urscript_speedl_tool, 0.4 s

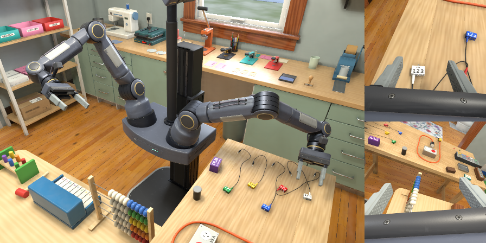R -400 516 867, 77 38 -50, -34 -42 -84, 110. L 524 758 734, -33 57 -75, -92 0 40, 72. Camera 836, 1 56 83, 100 -2 0

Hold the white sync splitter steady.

speedl(in_tool([-0.001, 0.000, 0.001, 0.00, 0.00, 0.00]), a=5) # right
rq_move(0) # right
speedl(in_tool([-0.005, -0.001, 0.005, 0.00, 0.00, 0.00]), a=5) # left
rq_move(95) # left
